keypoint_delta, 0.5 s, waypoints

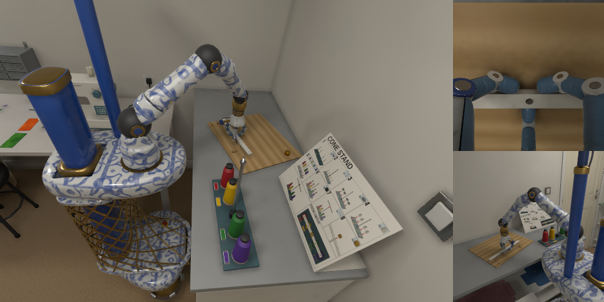R 113 741 973, -1 100 0, 8 0 100, 27, tips 0 -21 134, 18 10 134, -20 12 134. Base. Camera 1603, 6 66 75, 100 -9 0

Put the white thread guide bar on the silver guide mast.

R500488498501500517499500483t500504496i493497494m509494494
